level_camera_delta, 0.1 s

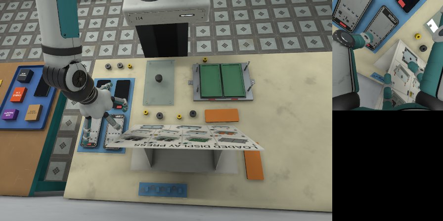R -259 570 234, 1 100 0, 97 -1 -25, 93, tips 0 -55 147, 113 -37 129, 32 44 146, -32 44 146, -113 -37 129. Base. Camera 739, -9 92 39, 100 10 0

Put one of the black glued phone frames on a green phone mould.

R474521490500483501501t500500500i500500500m500500500r500500500l500500499 B500500500
